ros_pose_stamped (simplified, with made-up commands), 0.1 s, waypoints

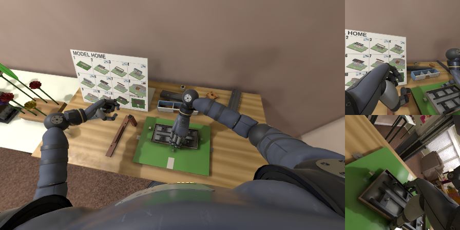R 367 -77 833, 4 20 -98, -96 29 2, 96, tips 15 -12 123, 21 107 124, 4 105 125, -12 102 121, -28 98 105. L 471 202 953, -8 -75 -66, -95 25 -18, 7, tips 17 -31 107, 18 -63 108, 6 -43 74, -10 -40 66, -21 -39 60. Base. Camera 117 -8 1479, 51 -6 -86, -12 -99 0
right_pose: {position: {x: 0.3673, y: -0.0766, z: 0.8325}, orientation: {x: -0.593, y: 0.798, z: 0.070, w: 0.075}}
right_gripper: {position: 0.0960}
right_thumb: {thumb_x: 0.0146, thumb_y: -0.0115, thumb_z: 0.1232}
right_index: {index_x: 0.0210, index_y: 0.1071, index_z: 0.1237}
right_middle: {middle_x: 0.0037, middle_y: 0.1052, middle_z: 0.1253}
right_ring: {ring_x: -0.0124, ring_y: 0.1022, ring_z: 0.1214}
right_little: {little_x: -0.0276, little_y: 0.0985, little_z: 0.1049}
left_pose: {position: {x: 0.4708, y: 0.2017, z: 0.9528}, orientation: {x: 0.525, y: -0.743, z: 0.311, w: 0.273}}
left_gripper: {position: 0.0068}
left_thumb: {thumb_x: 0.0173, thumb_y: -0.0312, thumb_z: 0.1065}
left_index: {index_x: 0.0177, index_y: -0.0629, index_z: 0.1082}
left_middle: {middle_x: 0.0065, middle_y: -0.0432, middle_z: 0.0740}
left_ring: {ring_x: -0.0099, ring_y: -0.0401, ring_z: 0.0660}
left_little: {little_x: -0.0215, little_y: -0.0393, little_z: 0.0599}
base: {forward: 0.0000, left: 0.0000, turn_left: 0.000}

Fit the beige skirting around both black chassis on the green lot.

right_pose: {position: {x: 0.3673, y: -0.0765, z: 0.8320}, orientation: {x: -0.593, y: 0.799, z: 0.067, w: 0.073}}
right_thumb: {thumb_x: 0.0146, thumb_y: -0.0126, thumb_z: 0.1227}
right_index: {index_x: 0.0210, index_y: 0.1087, index_z: 0.1231}
right_middle: {middle_x: 0.0037, middle_y: 0.1053, middle_z: 0.1248}
right_ring: {ring_x: -0.0124, ring_y: 0.1032, ring_z: 0.1219}
right_little: {little_x: -0.0275, little_y: 0.0990, little_z: 0.1049}
left_pose: {position: {x: 0.4703, y: 0.2011, z: 0.9524}, orientation: {x: 0.525, y: -0.744, z: 0.310, w: 0.273}}
left_gripper: {position: 0.0076}
left_thumb: {thumb_x: 0.0173, thumb_y: -0.0307, thumb_z: 0.1063}
left_index: {index_x: 0.0177, index_y: -0.0627, index_z: 0.1081}
left_middle: {middle_x: 0.0065, middle_y: -0.0433, middle_z: 0.0742}
left_ring: {ring_x: -0.0099, ring_y: -0.0400, ring_z: 0.0660}
left_little: {little_x: -0.0213, little_y: -0.0394, little_z: 0.0600}
